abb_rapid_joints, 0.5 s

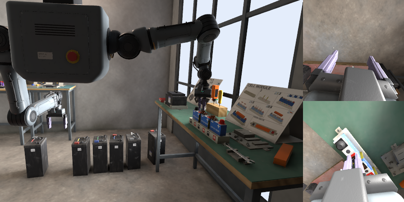R joints 14 107 -43 92 -61 15 107, 286 -674 935, 0 0 -100, -34 -94 0, 12. L joints 4 1 0 97 5 -100 -5, 454 259 751, 0 0 -100, 0 -100 0, 94. Torso joints 419. Base. Camera -770 -295 1175, 98 -7 -19, -6 -100 3
T_ROB_R: MoveAbsJ [13.9,106.8,-42.9,91.9,-61.3,15.3,107.4], vmax, fine, tool0;
T_ROB_R: g_MoveTo 12.0;
T_ROB_L: MoveAbsJ [3.8,0.8,0.3,96.6,4.5,-100.4,-4.8], vmax, fine, tool0;
T_ROB_L: g_MoveTo 94.0;
Set_torso [418.9];
Set_base [0.0,0.0,0.0];

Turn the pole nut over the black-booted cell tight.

T_ROB_R: MoveAbsJ [23.6,104.8,-49.1,90.7,-65.1,13.4,164.7], vmax, fine, tool0;
T_ROB_R: g_MoveTo 0.0;
